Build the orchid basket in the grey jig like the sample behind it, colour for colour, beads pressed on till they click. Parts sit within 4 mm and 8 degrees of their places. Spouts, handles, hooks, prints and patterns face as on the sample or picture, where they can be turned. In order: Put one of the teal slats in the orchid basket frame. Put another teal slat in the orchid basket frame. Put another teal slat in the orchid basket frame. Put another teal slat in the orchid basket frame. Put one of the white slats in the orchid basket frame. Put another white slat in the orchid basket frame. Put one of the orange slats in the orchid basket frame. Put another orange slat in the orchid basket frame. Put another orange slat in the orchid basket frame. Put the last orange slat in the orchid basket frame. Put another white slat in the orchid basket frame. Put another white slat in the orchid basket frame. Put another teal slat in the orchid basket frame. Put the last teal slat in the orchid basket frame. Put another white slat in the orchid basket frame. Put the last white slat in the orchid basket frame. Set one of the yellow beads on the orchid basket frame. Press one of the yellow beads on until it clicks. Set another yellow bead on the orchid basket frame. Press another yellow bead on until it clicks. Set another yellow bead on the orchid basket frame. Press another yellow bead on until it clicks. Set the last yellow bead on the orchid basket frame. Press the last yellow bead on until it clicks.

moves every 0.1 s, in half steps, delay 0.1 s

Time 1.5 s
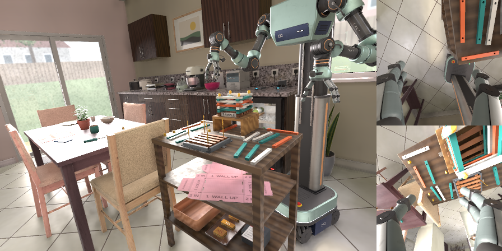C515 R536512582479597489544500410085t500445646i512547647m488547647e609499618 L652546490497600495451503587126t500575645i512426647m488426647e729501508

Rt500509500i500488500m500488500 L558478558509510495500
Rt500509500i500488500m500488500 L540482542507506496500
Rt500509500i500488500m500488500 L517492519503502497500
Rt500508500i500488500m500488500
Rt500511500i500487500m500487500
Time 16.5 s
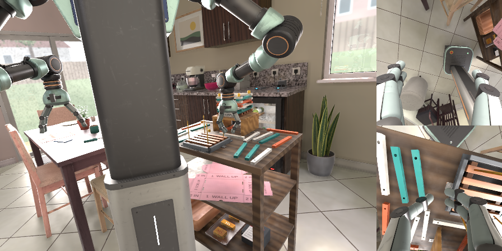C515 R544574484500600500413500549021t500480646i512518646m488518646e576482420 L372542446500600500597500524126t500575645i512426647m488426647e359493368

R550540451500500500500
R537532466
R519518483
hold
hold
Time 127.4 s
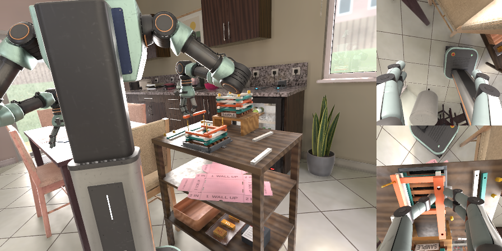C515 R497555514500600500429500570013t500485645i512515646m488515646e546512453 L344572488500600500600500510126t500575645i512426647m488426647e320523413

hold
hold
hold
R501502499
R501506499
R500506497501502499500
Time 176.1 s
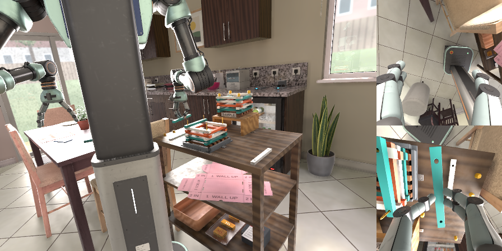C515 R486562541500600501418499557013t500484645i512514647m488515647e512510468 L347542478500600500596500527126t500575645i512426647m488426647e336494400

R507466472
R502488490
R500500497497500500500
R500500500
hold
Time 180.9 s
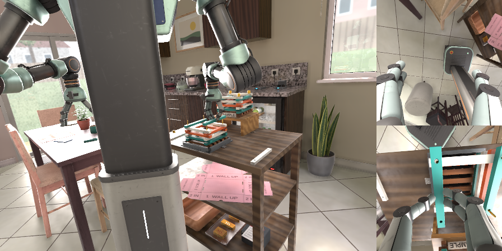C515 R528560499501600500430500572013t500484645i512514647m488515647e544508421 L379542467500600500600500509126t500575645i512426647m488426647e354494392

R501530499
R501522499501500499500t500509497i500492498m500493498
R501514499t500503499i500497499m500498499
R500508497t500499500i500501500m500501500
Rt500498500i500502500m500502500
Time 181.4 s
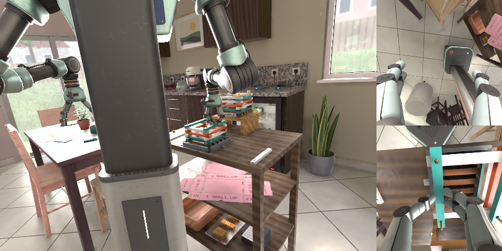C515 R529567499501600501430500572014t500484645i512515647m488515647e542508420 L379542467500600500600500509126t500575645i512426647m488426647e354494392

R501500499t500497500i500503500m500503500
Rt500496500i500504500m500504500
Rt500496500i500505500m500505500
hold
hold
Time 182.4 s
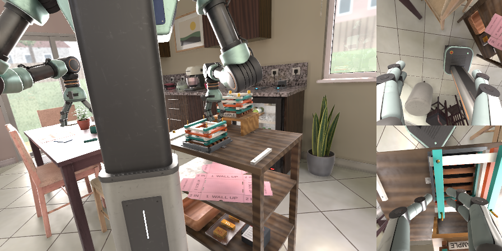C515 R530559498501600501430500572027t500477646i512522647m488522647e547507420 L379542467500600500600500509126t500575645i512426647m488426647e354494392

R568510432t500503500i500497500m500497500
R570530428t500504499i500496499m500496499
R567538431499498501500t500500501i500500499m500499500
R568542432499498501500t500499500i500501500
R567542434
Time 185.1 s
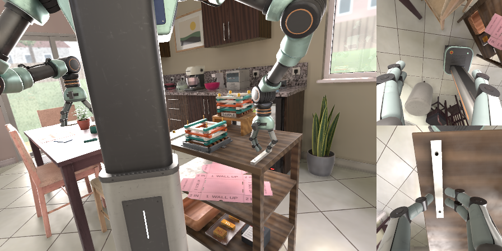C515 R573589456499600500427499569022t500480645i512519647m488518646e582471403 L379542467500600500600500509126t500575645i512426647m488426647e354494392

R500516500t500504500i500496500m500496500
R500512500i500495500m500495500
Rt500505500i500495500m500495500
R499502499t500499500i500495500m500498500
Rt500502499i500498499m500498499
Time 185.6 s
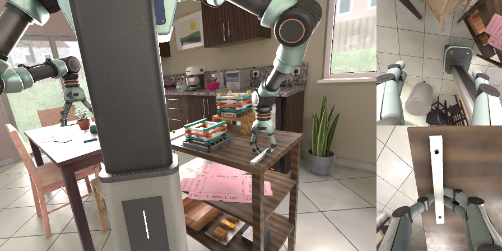C515 R573593456500600500427500569016t500483646i512515647m488515647e577476401 L379542467500600500600500509126t500575645i512426647m488426647e354494392

Rt500507497i500495498m500495498
Rt500513495i500493497m500492497
R500494500t500513495i500492497m500492497
R500476500m500491497
R499456501t500511496
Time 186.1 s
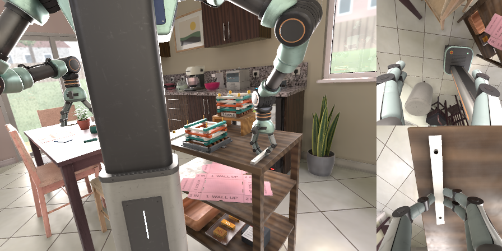C515 R573592456500600500427500569013t500484645i512514647m488514646e578476401 L379542467500600500600500509126t500575645i512426647m488426647e354494392

R493450504500492500500i500491497
R487454509500482500500
R473450521500472500500
R459442532500464500500
R444440540500456500500
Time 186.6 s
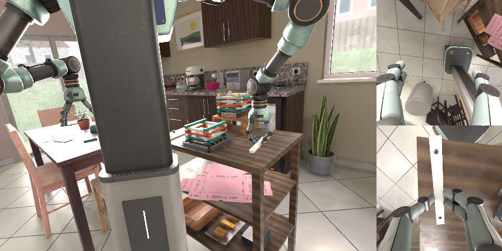C515 R569579459500600500417500556013t500484645i512514647m488514646e588463408 L379542467500600500600500509126t500575645i512426647m488426647e354494392

R433442548500452500500
R427444556500452500500
R429452559500452500500
R430458563500452500500
R431462570500452500500
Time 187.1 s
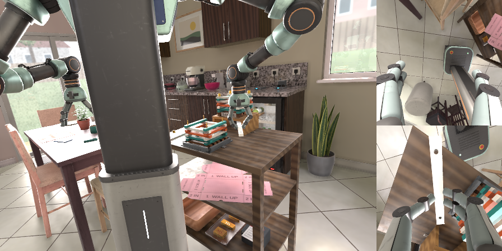C515 R551564474500600500401500515013t500484645i512514647m488514646e587467412 L379542467500600500600500509126t500575645i512426647m488426647e354494392

R438466578500450500500
R445472582500450500500
R452480590499452499500
R454486595499450499500
R463490596500450500500
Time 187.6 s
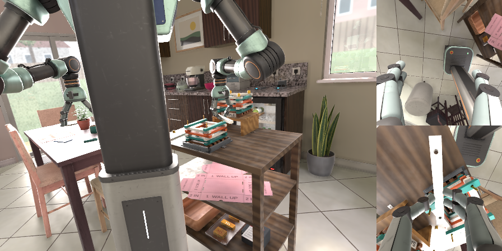C515 R535557497500600500405500469013t500484645i512514647m488514646e560499418 L379542467500600500600500509126t500575645i512426647m488426647e354494392

R467492595500452500500
R472496588501456499500
R477498573501462499500
R485502554501470499500
R490504539503480500500
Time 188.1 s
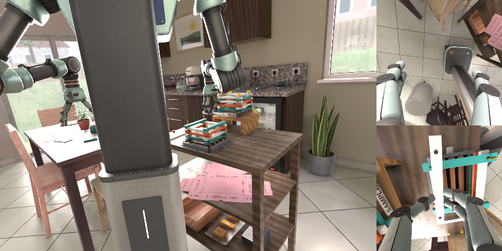C515 R527556520500600499425500434013t500484645i512514647m488514646e538510441 L379542467500600500600500509126t500575645i512426647m488426647e354494392

R495502518501490501500
hold
hold
hold
hold
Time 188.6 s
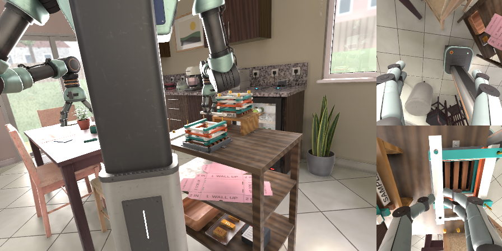C515 R526556524500600500430500429013t500484645i512514647m488514646e534510446 L379542467500600500600500509126t500575645i512426647m488426647e354493392

hold
hold
R503500497
hold
R502498496
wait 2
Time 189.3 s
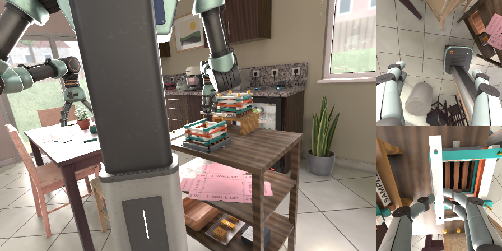C515 R526557524500600500430500429013t500484645i512514647m488514646e535510446 L379542467500600500600500509126t500575645i512426647m488426647e354494392

R500500497
R499502499
R499504499500502500500
R499504499
R499504499
R499506499
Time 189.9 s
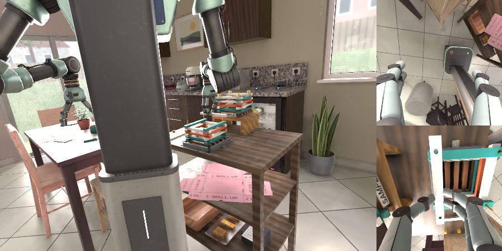C515 R526558524500600500429500429013t500484645i512514647m488514646e534510446 L379542467500600500600500509126t500575645i512426647m488426647e354494392

R500508497503500500500
R501510499
R501506499
R500502497
hold
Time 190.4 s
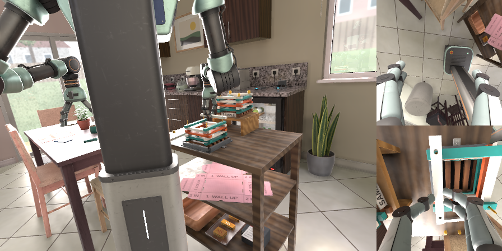C515 R526560524500600501429500429013t500484645i512514647m488514646e534510445 L379542467500600500600500509126t500575645i512426647m488426647e354494392

hold
R501498499
R501504499
R501518499
R501522499t500505498i500495498m500495498
R501514499t500499500i500499500m500499500
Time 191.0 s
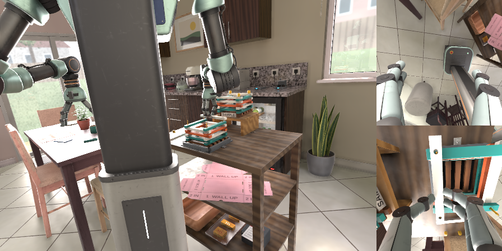C515 R526562524500600501429500429013t500484645i512514647m488514646e533510445 L379542467500600500600500509126t500575645i512426647m488426647e354494392

R501506499t500499500i500502500m500502500
R500502497500500500500t500498500i500503500m500503500
Rt500497500i500504500m500504500
Rt500495500i500506500m500505500
Rt500497500
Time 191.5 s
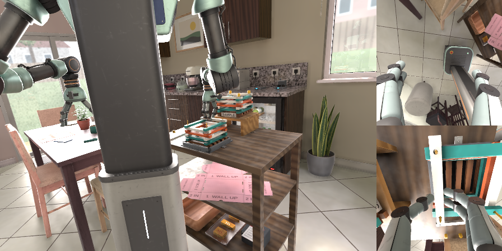C515 R526564524500600501429500429019t500481645i512517647m488517647e533510445 L379542467500600500600500509126t500575645i512426647m488426647e354494392

Ri500503500
R500486500
R500466500m500501500
R501458499500504500500t500499500
R502466496500508500500
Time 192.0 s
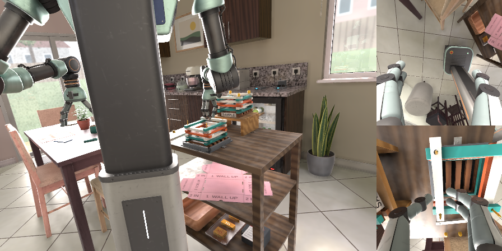C515 R526561524500600501429500429026t500478645i512522647m488521647e533510445 L379542467500600500600500509126t500575645i512426647m488426647e354494392

R502476496500516500500
R500484497500526500500
R499486496500534500500
R499484493500540500500
R496484490500546500500
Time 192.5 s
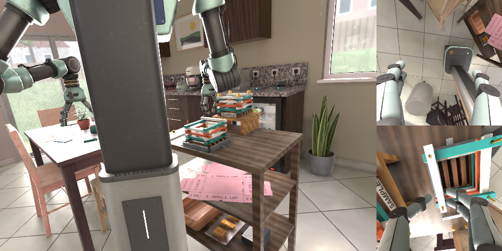C515 R526555524500600501417500444027t500477645i512522647m488522647e534510445 L379542467500600500600500509126t500575645i512426647m488426647e354494392

R495488486500548500500
R491492484500548500500
R489496485499548501500
R488500490500548500500
R486504491500546500500
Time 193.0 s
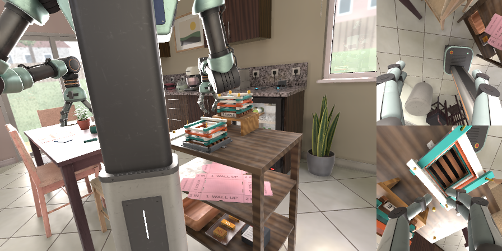C515 R524552521500600500401500485027t500477645i512522647m488522647e533510443 L379542467500600500600500509126t500575645i512426647m488426647e354494392

R485506492500544500500t500501500i500498500m500499500
R489506494500540500500t500505499i500495499m500496499
R490506495500532500500t500501500i500498500m500499500
R493504495500524500500t500505499i500496499m500495499
R496502496500514500500t500500501i500501500m500499500
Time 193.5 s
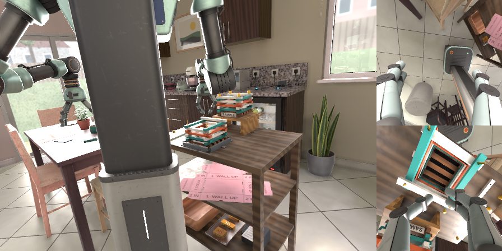C515 R520554519500600500403500524022t500480645i512519646m488519646e529511442 L379542467500600500600500509126t500575645i512426647m488426647e354494392

R499500499500506500500t500503499i500497499m500498499
Rt500499501i500501501m500501501
Ri500501500
hold
B503502503
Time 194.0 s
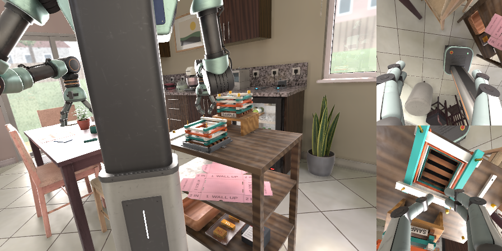C515 R520555519501600500405501531021t500480646i512518646m488519647e528512442 L379542467500600500600500509126t500575645i512426647m488426647e354494392

B514508513
B527517527
B538524538
R488502511 B544528543
B544528543
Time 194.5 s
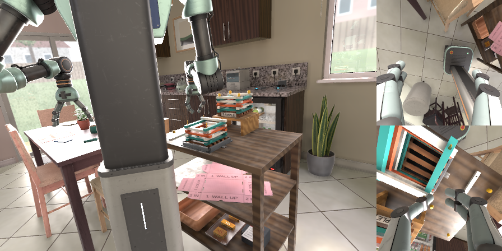C515 R502555535500600501402500522022t500480646i512519646m488519647e519512456 L366542470499600500598500518126t500575645i512426647m488426647e349494394

B536524536
B526517526
B511507512
hold
hold
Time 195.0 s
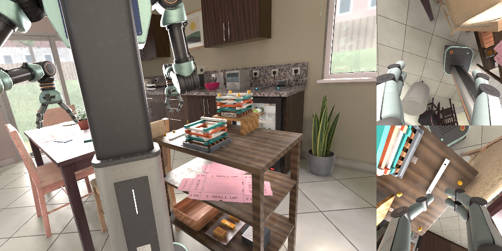C515 R476555553501600500401501512022t500480646i512519646m488519647e500512477 L347543476501600499596500527126t500575645i512426647m488426647e338493396

hold
hold
hold
hold
hold
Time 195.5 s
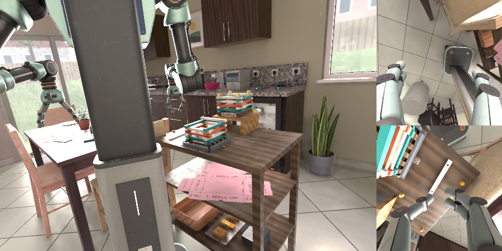C515 R478555552501600500401501512022t500480646i512519646m488519647e501512477 L349542475500600500596500527126t500575645i512426647m488426647e339494397

hold
hold
R495508494500504500500
R485518492500510500500
R481528491500518500500
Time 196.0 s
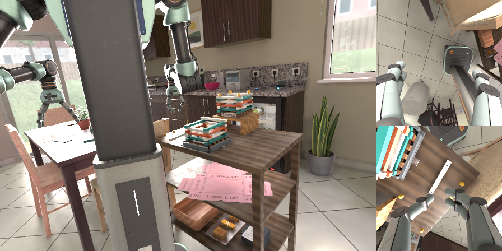C515 R477556551500600500401500515022t500480646i512519646m488519647e499512477 L349542475500600500596500527126t500575645i512426647m488426647e339493397

R482534486500526500500
R489548485500532500500
R499558487501538501500
R509562492501542501500
R513560496500540500500
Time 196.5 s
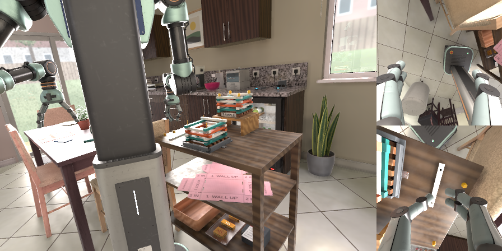C515 R474569549500600500410500543022t500480646i512519646m488519647e495513473 L349542475500600500596500527126t500575645i512426647m488426647e339494397

R514552498500534500500
R513540499503526500500
R509532498501518501500
R506524497500510500500
R504512499500504500500
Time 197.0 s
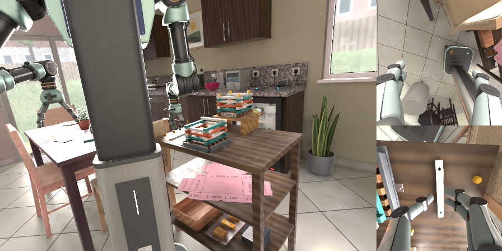C515 R477582549500600500424500565022t500480646i512519646m488519647e497513472 L349542475500600500596500527126t500575645i512426647m488426647e339494397

hold
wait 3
R500498497
R499498499
hold
hold
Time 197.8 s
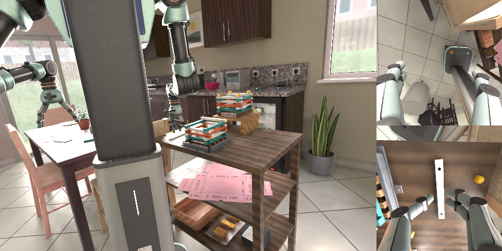C515 R477583549500600500424500565022t500480646i512519646m488519647e497513473 L349542475500600500596500527126t500575645i512426647m488426647e339494397

hold
R500516500
R499534501
R499536499
R500528500
R501522499
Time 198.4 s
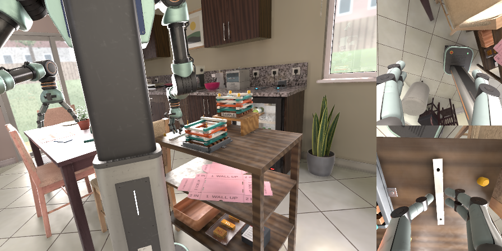C515 R476588549500600500424500565022t500480646i512519646m488519647e495513474 L349542475500600500596500527126t500575645i512426647m488426647e339494397

R503516497t500505500i500497501m500495500
R503510497t500506500i500496501m500494500
R501506499t500506500i500495500m500494500
Rt500501499i500494499m500499499
Rt500504498i500497498m500496498
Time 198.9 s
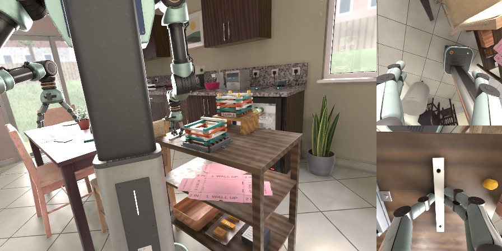C515 R476593549500600500424500565015t500484646i512516647m488516648e495512475 L349542475500600500596500527126t500575645i512426647m488426647e339494397

Rt500509496i500494498m500493497
Rt500514495i500492497m500490497
R501494499i500491497m500490497 L501498499
R501476499t500513495
R501458499500498500500t500512495
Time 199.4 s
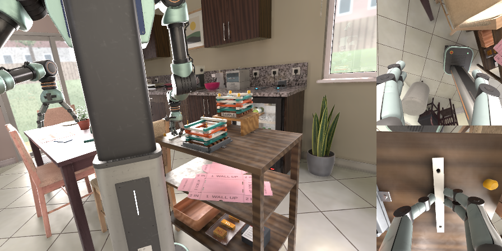C515 R476593549500600500424500565013t500485645i512515647m488515647e495512475 L349542475500600500596500527126t500575645i512426647m488426647e339494397

R502450496500490500500m500489496
R503446494500478500500
R505432493500466500500
R506416489500458500500
R511406479500454500500
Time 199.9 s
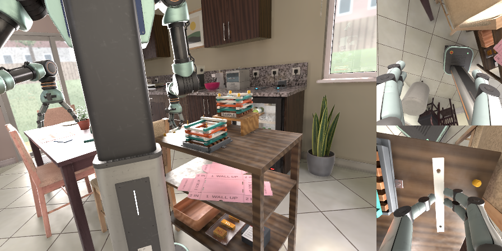C515 R477578548500600500415500553013t500485645i512515647m488515647e497513472 L349542475500600500596500527126t500575645i512426647m488426647e339494397

R518404470500450500500
R529414455500448500500
R538430438499448499500
R549456423499448499500
R557478414499448501500
